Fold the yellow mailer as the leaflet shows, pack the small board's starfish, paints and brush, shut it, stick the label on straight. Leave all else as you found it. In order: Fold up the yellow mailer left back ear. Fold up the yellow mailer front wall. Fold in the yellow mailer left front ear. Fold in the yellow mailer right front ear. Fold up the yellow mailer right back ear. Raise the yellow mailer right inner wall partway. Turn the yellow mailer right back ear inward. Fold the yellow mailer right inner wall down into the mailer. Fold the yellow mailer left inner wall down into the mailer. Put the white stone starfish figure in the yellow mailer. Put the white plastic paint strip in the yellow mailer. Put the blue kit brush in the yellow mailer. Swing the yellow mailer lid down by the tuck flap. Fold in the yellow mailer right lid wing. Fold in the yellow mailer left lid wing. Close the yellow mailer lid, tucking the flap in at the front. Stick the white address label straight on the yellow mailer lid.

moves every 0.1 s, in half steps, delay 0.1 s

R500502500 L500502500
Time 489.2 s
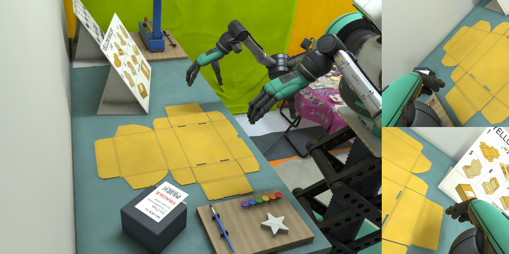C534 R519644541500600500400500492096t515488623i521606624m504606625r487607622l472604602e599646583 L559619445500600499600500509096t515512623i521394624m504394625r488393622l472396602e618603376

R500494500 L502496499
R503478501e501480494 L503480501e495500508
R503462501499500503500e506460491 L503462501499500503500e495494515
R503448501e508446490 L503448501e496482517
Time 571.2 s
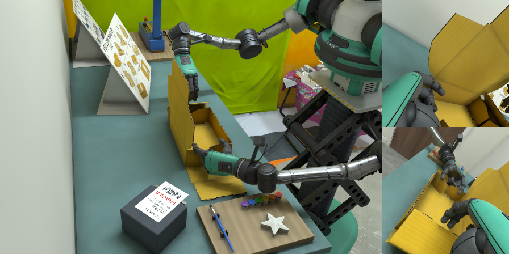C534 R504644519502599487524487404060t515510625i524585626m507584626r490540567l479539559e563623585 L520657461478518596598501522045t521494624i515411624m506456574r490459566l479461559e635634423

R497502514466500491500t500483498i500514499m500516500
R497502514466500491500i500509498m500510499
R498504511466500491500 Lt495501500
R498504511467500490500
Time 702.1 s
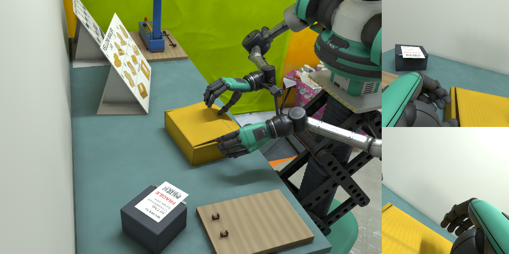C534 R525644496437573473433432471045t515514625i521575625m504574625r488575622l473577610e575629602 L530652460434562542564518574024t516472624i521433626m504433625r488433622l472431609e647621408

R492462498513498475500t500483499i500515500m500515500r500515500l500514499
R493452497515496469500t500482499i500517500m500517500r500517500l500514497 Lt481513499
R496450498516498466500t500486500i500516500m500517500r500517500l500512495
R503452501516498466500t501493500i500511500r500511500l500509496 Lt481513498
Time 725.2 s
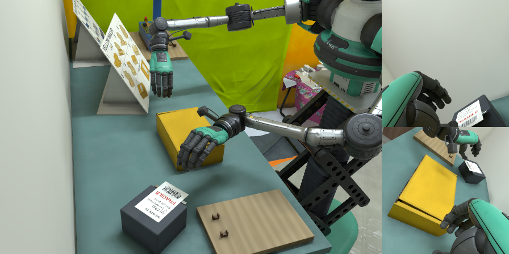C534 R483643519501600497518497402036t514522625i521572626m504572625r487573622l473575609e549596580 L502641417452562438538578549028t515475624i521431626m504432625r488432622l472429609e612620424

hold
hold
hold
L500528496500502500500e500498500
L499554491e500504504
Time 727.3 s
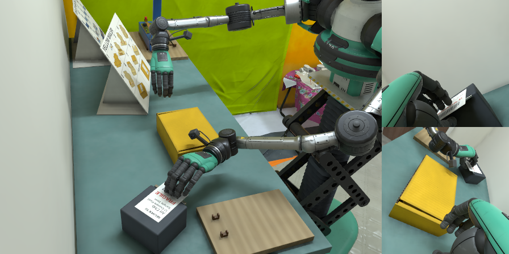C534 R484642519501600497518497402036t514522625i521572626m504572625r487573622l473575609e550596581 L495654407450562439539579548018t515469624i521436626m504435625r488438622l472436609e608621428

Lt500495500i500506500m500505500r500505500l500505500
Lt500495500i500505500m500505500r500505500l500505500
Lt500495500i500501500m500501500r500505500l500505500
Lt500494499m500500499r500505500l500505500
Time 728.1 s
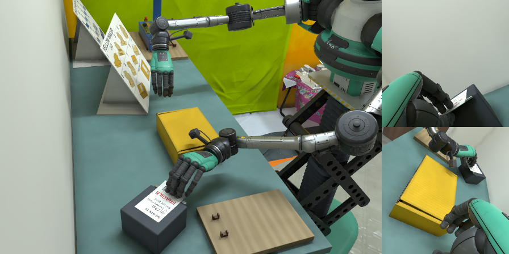C534 R484642520501600497518497402036t514522625i521572626m504572625r487573622l473575609e550596581 L495654407450561439539579547004t515461624i521443626m504442626r488445622l472447609e608621428

L497472495i500506498m500503499r500502499
L493452490t500495499i499506498m500503499
L490446488t500495498e497476481
L486446483t500494498e494474483
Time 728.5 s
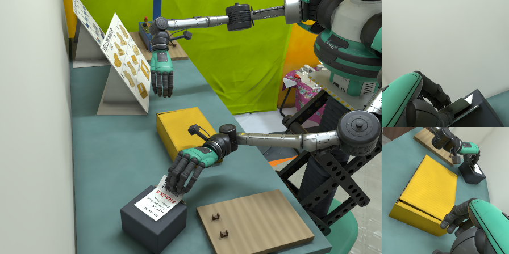C534 R484642519501600497518497402036t514522625i521572626m504572625r487573622l473575609e550596581 L494648406451562439539579548000t516458623i521446625m504445625r487447621l472447609e608619426

L484448482t501493498i500505498m500502499e491476487
L484448482t501492498i500506498m500503499e492478488
L484448479t501491497m500503498e493478490
L484448479i500507498m500504498l500501500e492476491
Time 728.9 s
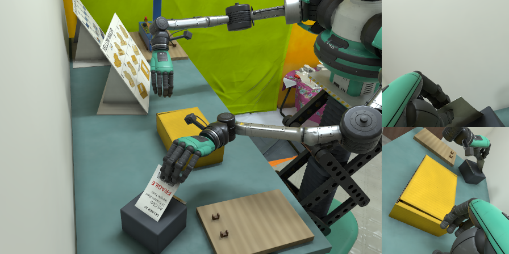C534 R484642519501600497518497402036t514522625i521572626m504572625r487573622l473575609e550596581 L491637402450562439539579548000t515457623i521446625m504445625r487447621l472447609e607615423

L484448479
L487462484
L493482493i499508497
hold
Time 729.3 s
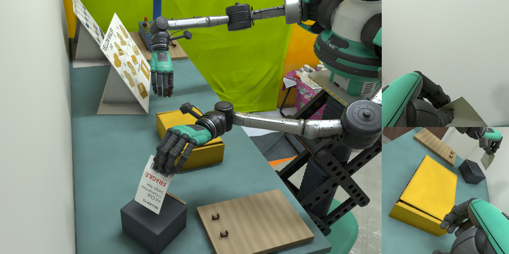C534 R484642519501600497518497402036t514522625i521572626m504572625r487573622l473575609e550596581 L488626398451562439539579548000t515457623i521446625m504445624r487447621l472448609e605610421

hold
hold
L488500541501508502500
L474498581501514502500
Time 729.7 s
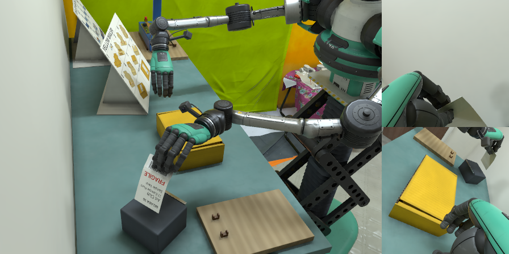C534 R484642519501600497518497402036t514522625i521572626m504572625r487573622l473575609e550596581 L487626398450562439539579548000t515457623i521447625m504445624r487447621l472448609e605610422

L465498601501518502500
L467498600501518502500e477498527
L477500601503520501500e482498521
L490502602503520501500e489504516
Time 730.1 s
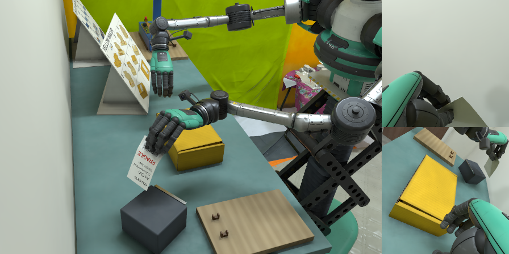C534 R484642520501600497518497402036t514522625i521572626m504572625r487573622l473575609e550596581 L481625417443562446544579544000t515457623i521447625m504445624r487447621l472448609e601611427

L504504602503520501500e498510511
L516506602503520501500e503514505
L530508598503520501500e512516500
L542512594503518501500e517518496
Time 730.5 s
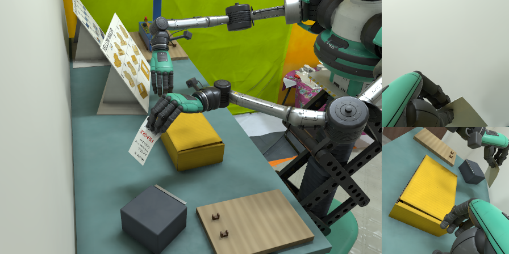C534 R484642519501600497518497402036t514522625i521572626m504572625r487573622l473575609e550596581 L480626439436563456549578538000t515457623i521447625m504446624r487447621l472448609e600613430

L547512591503518501500e516516495
L550516592503518501500e515518497
L549514590503518501500e513518501
L550512592503518501500e510516505
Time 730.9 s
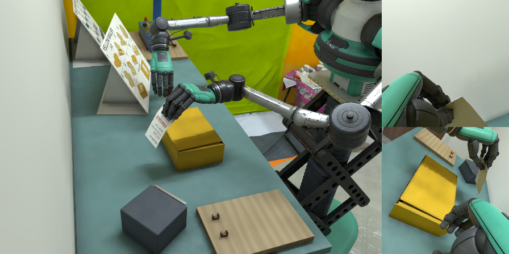C534 R484642519501600497518497402036t514522625i521572626m504572625r487573622l473575609e550596581 L490628459430563466554578533000t515457623i521447625m504446624r487447621l472448609e603617429

L550512592503520501500t500492497m501505498
L548512588503518501500
L538510573502514499500
L527508554502510499500
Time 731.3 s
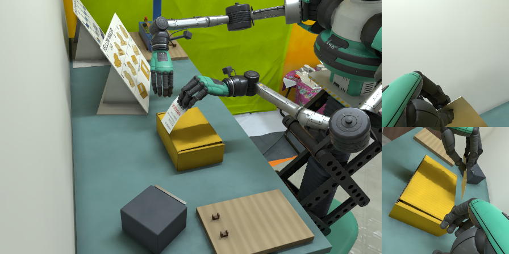C534 R484642519501600497518497402036t514522625i521572626m504572625r487573622l473575609e550596581 L500630479426563477557577527000t515458623i521447625m505446624r487447621l472448609e606621431

L515506526500506500500
L505504508
hold
hold
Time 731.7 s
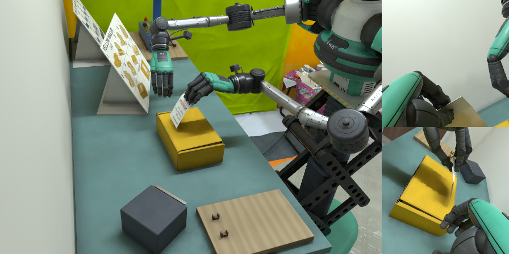C534 R484642519501600497518497402036t514522625i521572626m504572625r487573622l473575609e550596581 L503631486425563481559577524000t515458623i521447625m505446624r487447621l472448609e606623433

L493508497t500494498i500506497m500503498
L488514493500498500500t500495499i500505498
L487516491e492496503
L487516491500498500500t500496499i499504499e494496502
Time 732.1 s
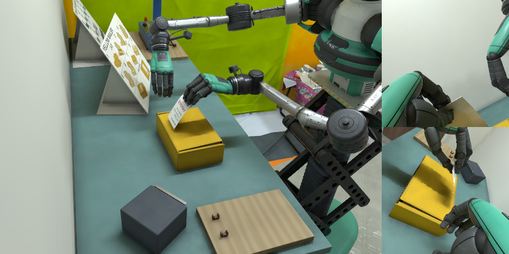C534 R484642519501600497518497402036t514522625i521572626m504572625r487573622l473575609e550596581 L502632485425563480559577524000t515458623i521447625m505446624r487447621l472448609e606623433

L491516494500498500500m500502499e497498502
L497514499r500499500
L501514502
R503502493 L503514501i500504498
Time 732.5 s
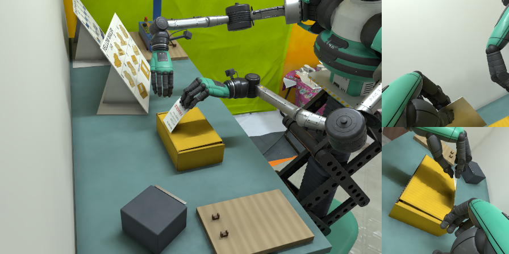C534 R484642519501600497518497402036t514522625i521572626m504572625r487573622l473575609e550596581 L500635484425563479558577525000t515459624i521447625m505446624r487447621l472448609e605623434

R509502459e497492481 L512520504t500496498
R517502423e496492460 L523526506t500497499
R521502403e497494447 L527530509i500503499
R523504402e500496441 L526532507
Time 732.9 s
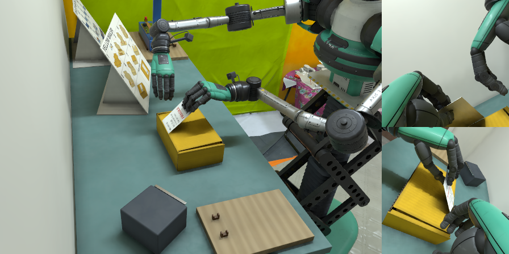C534 R485642511501600497518497402036t514522625i521572626m504572625r487573622l473575609e549595577 L503639485425563479558577525000t515459624i521447625m505446624r487446621l472448609e607625434

R521504403e503494434 L522536508
R521510408e508494431 L519536507
R522536419e512504433 L517540508
R518556436e516510437 L516536506
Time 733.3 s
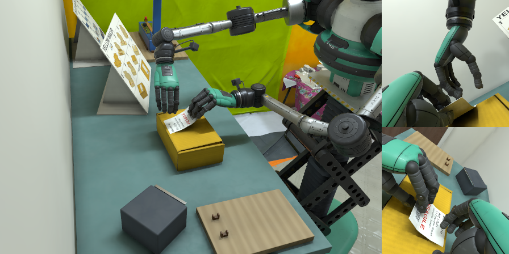C534 R490643491501600497518497402036t514522625i521572626m504572625r487573622l473575609e550594563 L507646487425563479558577525000t515459624i521447625m505446624r487446621l472448609e609628434

R511556462498502501500e515512457 L509524503
R503540486e509508477
R500522500e503504493
R500522504e498510501 Lt500495498m499501500l500501500
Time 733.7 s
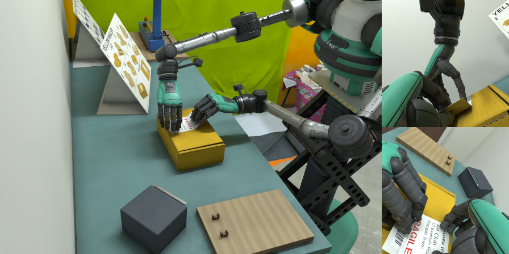C534 R492652482501600497517496401037t515520625i521572626m504572625r487573622l473575609e553596553 L509650487425563479558577525000t515460624i521447625m505447624r487446621l472448609e610629435

Re498510504 Lt501493498
hold
hold
R512518507t499501500
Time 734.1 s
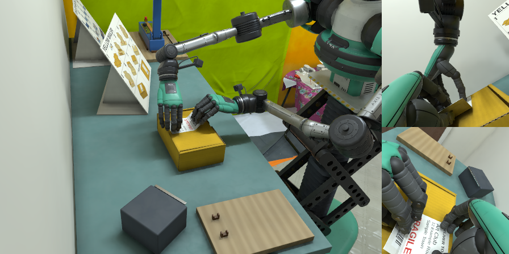C534 R492652482500600497517497401037t516521624i521572626m504572625r487573622l473575609e553596552 L510651487425563479558577525000t515460624i521448625m504447624r487446621l472449609e610629435

R526516511
R535516518
R535514518t504500500 Lt501495499
R524512511t505499501 Lt500498500i500501500
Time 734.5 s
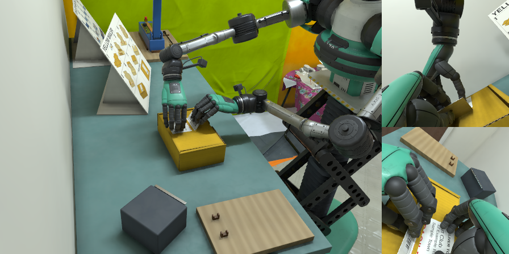C534 R496652483500600497517497401035t511523624i521572626m504572625r487573622l473575609e551600562 L509651487425563479558577525000t515460624i521447625m504447624r487446621l472449609e610629435

R512510504 L500502500t500500499i500499500m500499500l500499500
R504510502t506498501 Lt500501500r500499500l500498500
Rt506498501 Lt500502500i500498500m500497500r500498500
Rt506498501 Lt500503500i500497500m500497500r500497500l501497500
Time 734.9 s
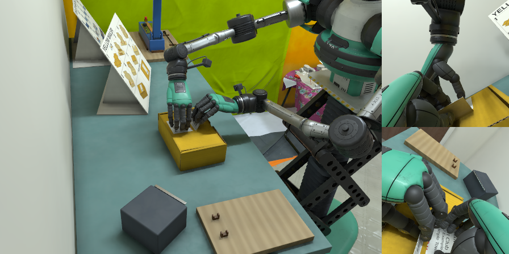C534 R499652484500600497517497402035t512523624i521572626m504572625r487573622l473575609e551602567 L509650487425563479558577525000t515461624i521447625m504446624r487446621l471448609e610629435

Rt506498501 Lt500506500i500494500m500494500r500494500l500494500
Rt506497501 Lt500506499l500493500
Rt506497500 Lt500506500m500497501l500494500
Lt500504500m500499501r500498501l501494500
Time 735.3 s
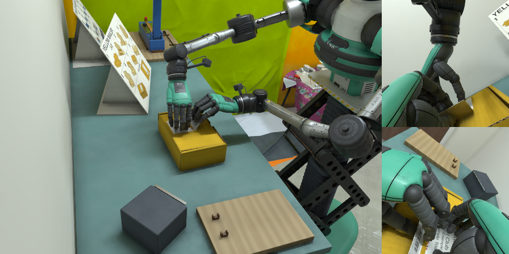C534 R499652484500600497517497402035t515522625i521572626m504572625r487573622l473575609e551602567 L510650488425563479558577525010t515466624i521441625m504441624r487440621l472442609e610629435

L500502500t500503500i500499500
L509496503
L522488508
Rt500498501 L532480513t500499500
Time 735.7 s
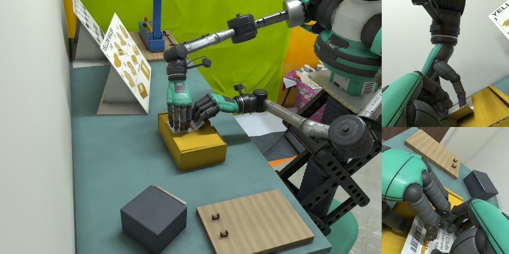C534 R499653484500600497517497402036t519521624i521572626m504572625r487573622l473575609e551602567 L510650488425563479558577525016t515471624i521440625m504440625r487438622l472436609e611629435

Rt496498501 L538476514t500496499
Rt494497501 L541474516t500493499
Rt493497501 L538474514t500491498
Rt491497501 L525480510t499489498e500496493
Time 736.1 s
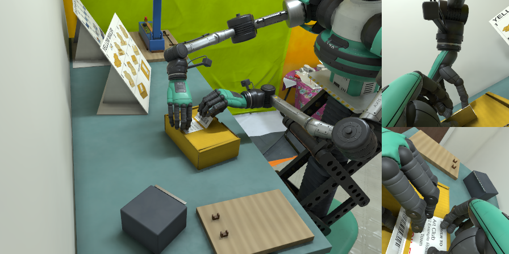C534 R500652484501600497517497401035t524522624i521572626m504572625r487573622l473575609e551602567 L517646490425563479558577525021t516475625i521440625m504440625r487438622l472436609e613630434

Rt489497501 Lt499487497
Rt488496501 L505494504t499486497
Rt486496500 Lt499486497
Rt486495500 Lt499487497
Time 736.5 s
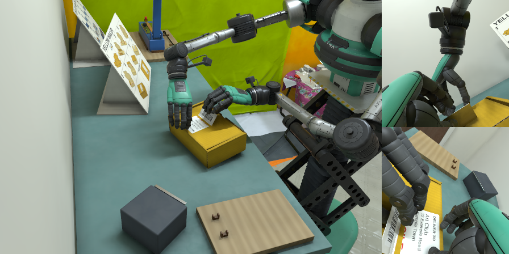C534 R500651484501600497517497401034t521523625i521572626m504572625r487573622l473575609e551601567 L520644491425563479558577525017t516472625i521440625m504440625r487438622l472436609e613630433

Rt486495500 L501496502t499488497
hold
Rt492494500 Lt500491497
Rt494493500
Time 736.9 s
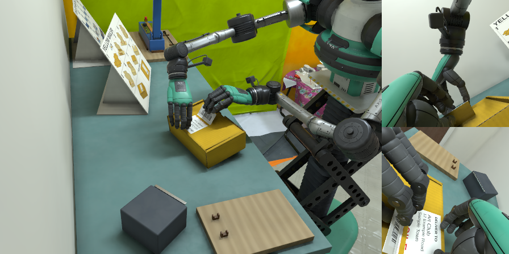C534 R500651484500600497517497401034t512524624i521572626m504572625r487573622l473575609e551601567 L520644491425563479558577525011t515466624i521440625m504440625r487438622l472436609e613630433

Rt497493500 Lt500493497
Rt498492501 Lt500495497
R498518508t499492501 L501502502499500503500t500496498
R502518511t500492501e498500511 L505508504497500507500
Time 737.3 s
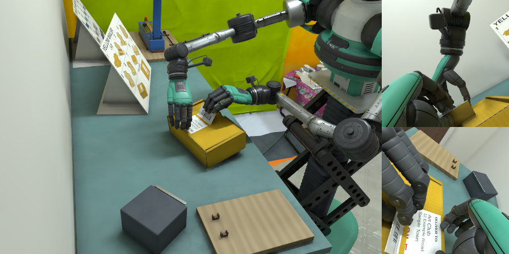C534 R500652484500600497517497401034t510523624i521572626m504572625r487573622l473575609e551601567 L520644491425563479558577525009t515464623i521440625m504440625r487438622l472436609e613630433

R505518511t500492501e498502516 L507514507494500509500t500496499
R507518510e498504516 L507516507493500512500t500497499
R505516508t498493501 L509518506493500512500
R504516509 L508516505493500512500t501497499
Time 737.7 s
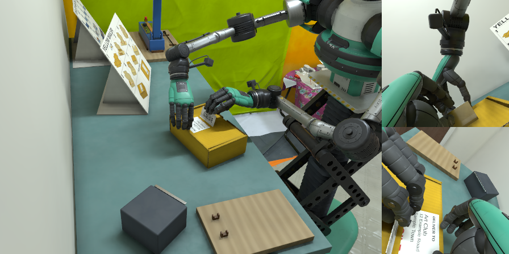C534 R501652484500600497517497401037t515520624i521572626m504572625r487573622l473575609e551601569 L522646492422558477553582522010t514465623i521440625m504440625r487438622l472436609e614631434

R504516509 L509518506492500510500t501499500
R507516510t499494501 L510520508492500510500t501501501
Rt501494501 L509518506494500509500t501503501
R503516508 Lt501505502
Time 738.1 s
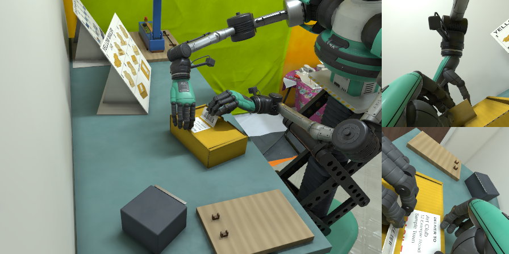C534 R502652485500600496517497401036t511521624i521572626m504572625r487573622l473575609e551602571 L524649493417550474546587518006t515461622i521440625m504440625r487438622l472436609e615632435

R501518509501500497500t504494501 Lt501507502
Rt505494501 Lt500507502
Rt506494501 Lt500503501
L497502499504500495500t499501500
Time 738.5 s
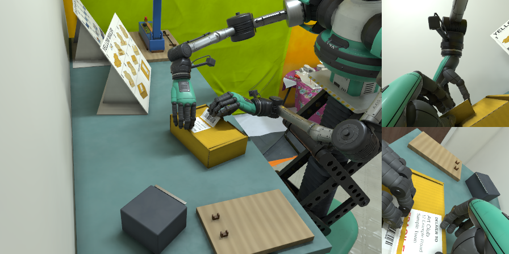C534 R502652485500600497517497402037t511521624i521572626m504572625r487573622l473575609e551602571 L524650493416548474545588516012t516466624i521440625m504440625r487438622l472436609e615633436

R502516506t507494501 L494500499512500482500
Rt508495501 L493498497518500472500
R502516506 L493498497520500468500e497492488
Rt508495500 L495500496520500468500
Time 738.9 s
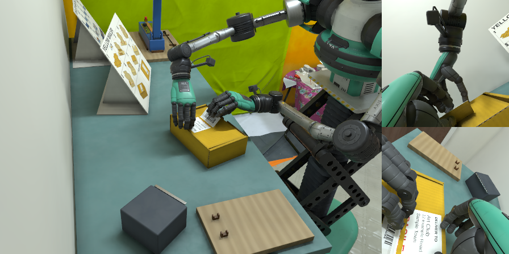C534 R502652485500600497517497402037t512520625i521572626m504572625r487573622l473575609e551602571 L523650493422558478554581523013t515467624i521440625m504440625r487438622l472436609e615633435

Rt508496500 L493500497520500468500
Rt508496500 L493500497520500468500
L493502497520500468500
Rt506498501 L495502496520500468500
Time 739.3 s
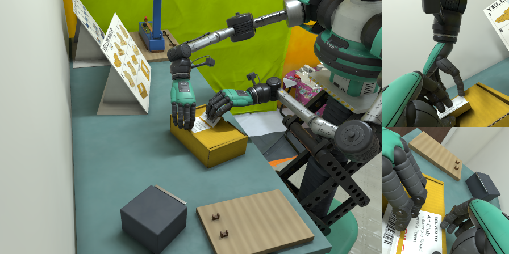C534 R502652485500600497517497402038t516519624i521572626m504572625r487573622l473575609e551602571 L523650493438578488571562534013t515467624i521440625m504440625r487438622l472436609e615631434

L495502496522500467500e486488497
Rt504499501i501500500 L495502496522500467500
Rt504500501 L493502497520500468500
Rt503500501 L496504498516500473500t500503500i500497500m500496500r500497500l500497500
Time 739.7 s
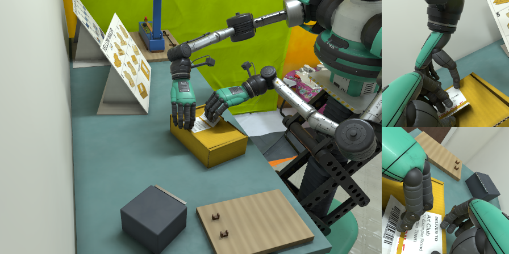C534 R502652486500600497517497402038t517519624i521572626m504572625r487573622l473575609e551602571 L523651493458591501583538541013t515467624i521440625m504440625r487438622l472436609e613630433

L500502500
Rt502500500 L503502501502500496500t500505500i500495500m500494500r500495500l500495500
Rt502501500 L502502503i500496500
L501502502t500505500i500495500m500496500r500496500l500496500
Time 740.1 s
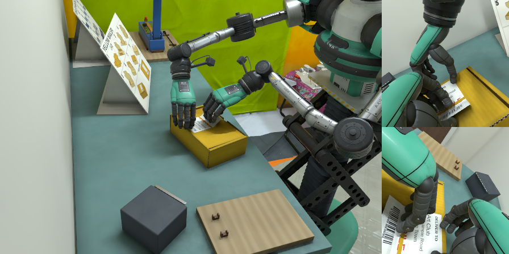C534 R502652486500600497517497402038t517520625i522572626m504572625r487573622l473575609e551602571 L523651493470595508587524544019t515470624i521436625m504436625r487435622l472433609e612629434

Rt502501500 L504502502i500496500m500497500r500496500l500497500
hold
Rt501502500
Ll500499500
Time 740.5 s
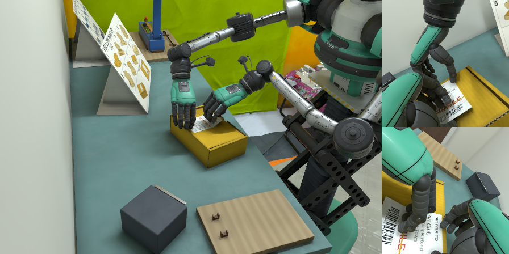C534 R502652486500600497517497402037t516520625i522572626m504572625r487573622l473575609e551602571 L524651494469595508587524544029t515475624i521431625m504431625r487430622l472429609e612630434

hold
Rt501502500
L498502501497496495500t500506500i500495500m500495500r500495500l500495500
Rt500503500 L498500504491490482500t500511500i500489500m500489500r500490500l500489500
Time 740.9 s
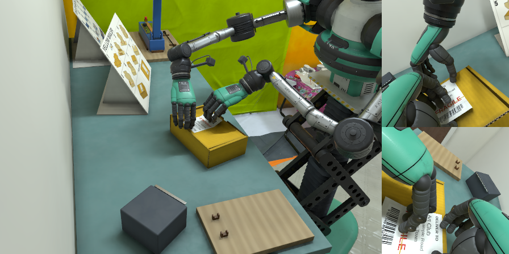C534 R502652486500600497517497401037t516520625i522572626m504572625r487573622l473575609e551602571 L524651494469595508587524544029t515475624i521431625m504431625r487430622l472428609e612630434

L497498507487484473500t500516500i500484500m500484500r500487500l500485500
L497498509485482469500r500488500l501490500
L498498508488484474500
L500500504l500498500
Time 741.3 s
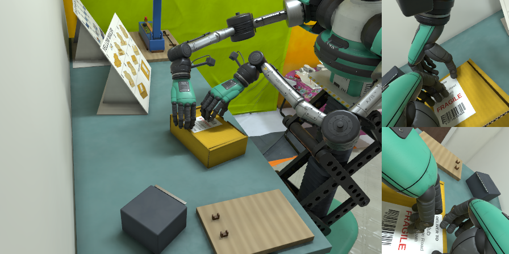C534 R503652486500600497517497401037t516520625i522572626m504572625r487573622l473575609e551602571 L525650494485599498585514551058t514490624i521416625m504416625r487417622l472413609e604628442

Rt500503500 L503504501498498497500
L506506501
L504506502
L505510504
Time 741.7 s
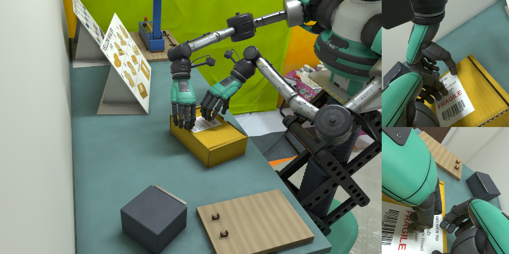C534 R503652486500600497517497401037t516520625i522572626m504572625r487573622l473575609e551602571 L526650495491599494584511554063t514492624i521414625m504414625r487413622l472411609e602627445

Rt500504499 L504510502
Rt499504499
L497510499
Ri499500500 L497524499e501498497
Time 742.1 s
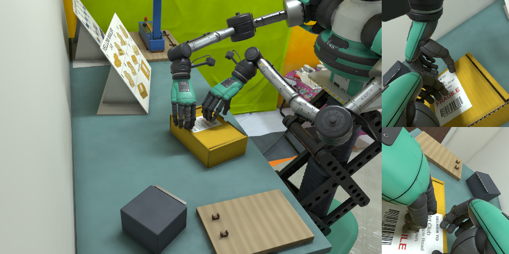C534 R503652486501600497517497401037t516521624i522572626m504572625r487573622l473575609e551602572 L526651496491599494584511553063t514492624i521414625m504414625r487413622l472411609e602628445

L503530501
L514520507
L523512514
L525510517
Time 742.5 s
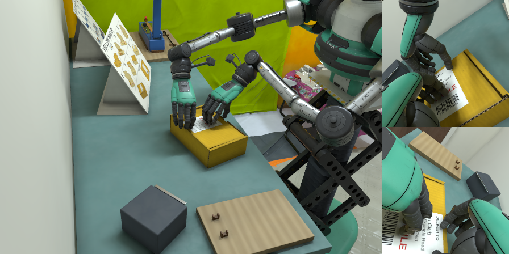C534 R503652486501600497517497401037t515521624i521572626m504572625r487573622l473575609e551602572 L527654496490599494584512553065t514492624i521414625m504411625r487413622l472411609e603628445

L527510516
Rt499504500 L528510518m501505500
L523510514
Rt499505500 Lm501506500
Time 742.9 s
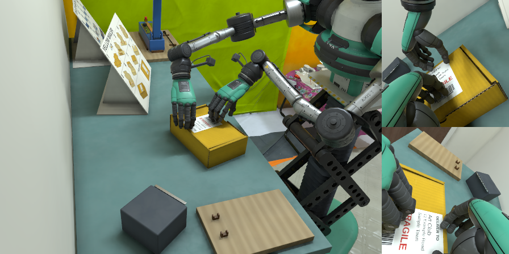C534 R503652486501600497517497401037t515521624i521572626m504572625r487573622l473575609e551602572 L533655500490599494584512553065t514492624i521414625m504410625r487413622l472411609e604630446

Lm500506501
Lm500506501
Lm500507501
R500514500
R503512501 L500512500
R510510505 Lm500507500
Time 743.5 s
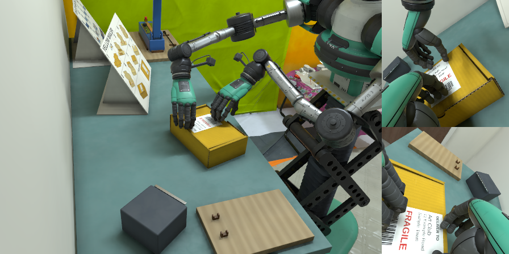C534 R503652486501600497517497401036t515521624i521572626m504572625r487573622l473575609e551602572 L534654501490599494584512553064t514492624i521414625m504412625r487413622l472411609e605630446

R523510509t500505500 L500514500m500507500
R530512514t502504500
R536512515t506503500
R539512516t509503500
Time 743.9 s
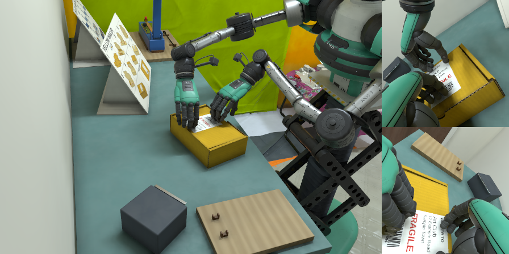C534 R506652487500600497517497401035t508523624i521572626m504572625r487573622l473575609e551603576 L534655500489599494584513553063t514492624i521414625m504414625r487413622l472411609e605630446

R539512516t510503500
R530512514t510502500
Rt508500501
Lm501502501
